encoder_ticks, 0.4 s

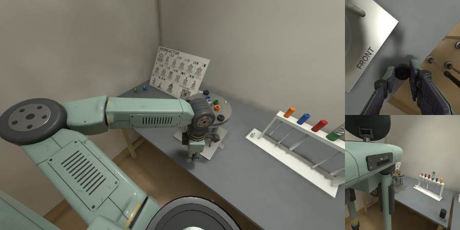R joints -84 107 84 143 75 80 12, 513 54 848, 1 0 -100, -94 -35 0, 25. Torso joints 620. Base. Head 22 45. Camera 232 30 1352, 66 26 -70, 37 -93 0
1087,3265,3004,3673,2903,2955,2182,25,620,0,0,2048,2295,2555

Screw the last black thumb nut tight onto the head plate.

1188,3294,2887,3615,2791,3025,1738,15,619,0,0,2048,2295,2555
